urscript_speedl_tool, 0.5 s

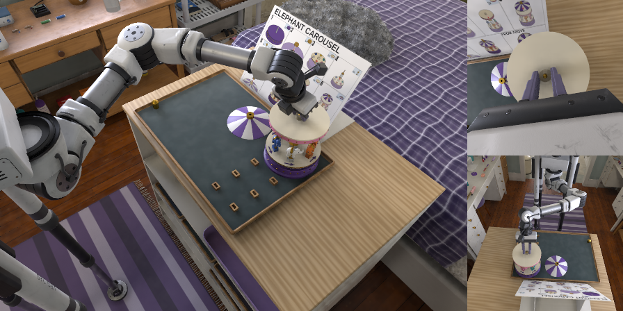R 185 657 665, 33 90 29, 66 0 -75, 23. Base. Camera 858, 0 79 62, 100 0 0

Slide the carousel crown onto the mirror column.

speedl(in_tool([-0.025, 0.000, 0.050, 0.00, 0.00, 0.00]), a=5)
rq_move(255)
set_base([0.000, 0.000, 0.000])
